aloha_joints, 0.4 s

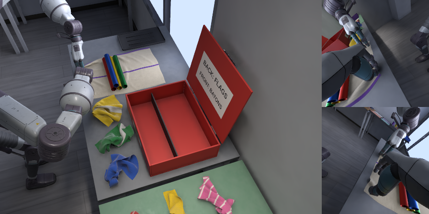R joints 102 53 -93 124 86 -45 -24, 518 -45 37, 1 3 -100, 0 100 3, 57, tips 21 18 153, 30 94 155, 6 95 154. L joints 124 62 -121 123 105 -36 -47, 520 163 20, 0 -1 -100, 1 100 -1, 0, tips 23 -55 151, 31 -71 154, 6 -67 153. Torso joints 407. Base. Camera 584 -1239 1254, 20 59 -78, 95 -32 0
[2.156, 1.087, -2.109, 2.141, 1.838, -0.622, -0.819, 0.00, 0.023, -0.055, 0.151, 0.031, -0.071, 0.154, 0.006, -0.067, 0.153, 1.778, 0.928, -1.629, 2.171, 1.499, -0.792, -0.421, 0.48, 0.021, 0.018, 0.153, 0.030, 0.094, 0.155, 0.006, 0.095, 0.154, 0.407, 0.000, 0.000, 0.000]

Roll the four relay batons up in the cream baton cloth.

[2.156, 1.086, -2.109, 2.140, 1.836, -0.621, -0.818, 0.00, 0.025, -0.076, 0.141, 0.029, -0.052, 0.146, 0.006, -0.061, 0.150, 1.773, 0.931, -1.630, 2.166, 1.501, -0.789, -0.432, 0.44, 0.021, 0.022, 0.153, 0.030, 0.094, 0.154, 0.006, 0.094, 0.154, 0.407, 0.000, 0.000, 0.000]
